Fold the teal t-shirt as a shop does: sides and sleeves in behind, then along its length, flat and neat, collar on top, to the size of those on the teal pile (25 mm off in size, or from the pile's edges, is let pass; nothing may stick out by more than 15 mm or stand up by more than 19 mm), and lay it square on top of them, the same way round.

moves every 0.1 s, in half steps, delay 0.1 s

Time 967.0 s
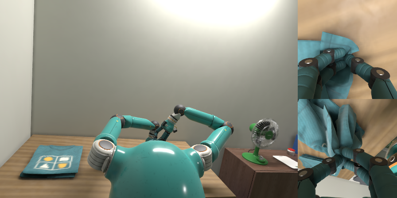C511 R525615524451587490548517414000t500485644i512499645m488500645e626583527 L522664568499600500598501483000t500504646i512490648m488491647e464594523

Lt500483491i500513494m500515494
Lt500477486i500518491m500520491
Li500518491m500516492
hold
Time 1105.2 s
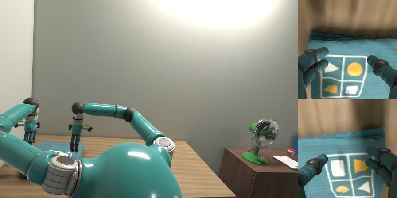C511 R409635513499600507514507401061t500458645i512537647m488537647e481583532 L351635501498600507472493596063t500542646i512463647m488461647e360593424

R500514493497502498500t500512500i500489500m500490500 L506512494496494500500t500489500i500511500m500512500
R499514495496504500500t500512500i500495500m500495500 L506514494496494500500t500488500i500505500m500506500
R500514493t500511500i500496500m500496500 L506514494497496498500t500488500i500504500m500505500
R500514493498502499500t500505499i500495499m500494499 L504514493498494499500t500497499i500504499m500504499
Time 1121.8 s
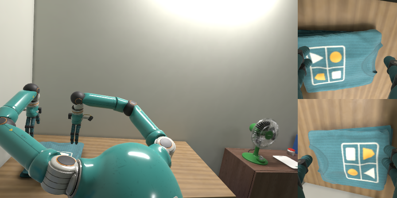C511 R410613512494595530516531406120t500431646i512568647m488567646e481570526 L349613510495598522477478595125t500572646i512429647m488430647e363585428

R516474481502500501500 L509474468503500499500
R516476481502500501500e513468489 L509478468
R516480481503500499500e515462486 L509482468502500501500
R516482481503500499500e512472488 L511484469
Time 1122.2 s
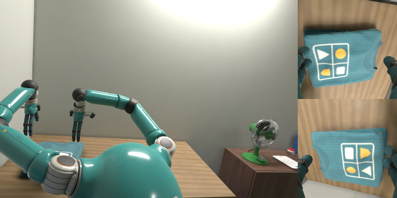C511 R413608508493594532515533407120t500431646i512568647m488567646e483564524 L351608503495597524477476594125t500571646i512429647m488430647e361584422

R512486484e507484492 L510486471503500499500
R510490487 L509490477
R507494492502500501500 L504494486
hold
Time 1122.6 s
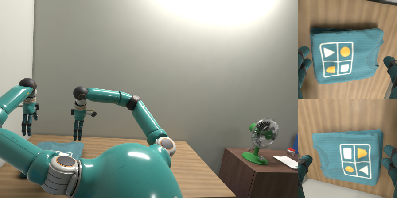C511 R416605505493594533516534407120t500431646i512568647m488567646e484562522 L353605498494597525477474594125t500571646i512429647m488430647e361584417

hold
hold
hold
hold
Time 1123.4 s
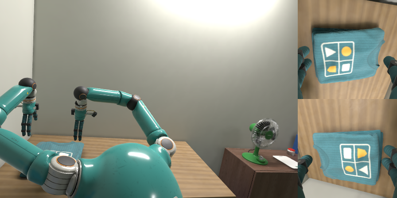C511 R416605505493594534516535407120t500431646i512568647m488567646e485561522 L353605497495597525477474594125t500571646i512429647m488430647e360583416

hold
hold
hold
hold
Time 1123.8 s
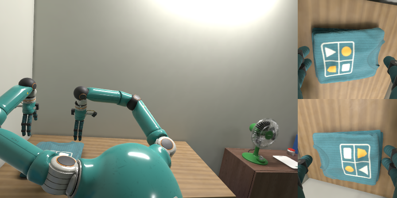C511 R416605505493594534516535407120t500431646i512568647m488567646e484562522 L353605497495597525477474594125t500571646i512429647m488430647e360583416

done
